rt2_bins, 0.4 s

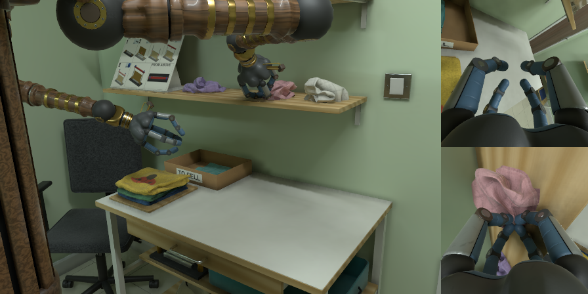R 880 -125 410, 70 9 -71, -59 63 -50, 9, tips 0 -16 174, 13 -1 172, -1 13 172, -12 0 172. L 604 83 259, 58 -69 -44, 34 -28 90, 45, tips 0 32 179, 32 0 179, 0 -32 179, -32 0 179. Base. Camera -358 -874 617, 76 59 -28, 61 -79 -4

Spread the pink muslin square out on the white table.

0 127 128 127 128 128 128 255 128 137 124 116 128 122 128 117 122 139 128 122 128 128 128 128 128 128 197 128 128 128 128 128 128 128 128 128 128 128 128 128 128 128
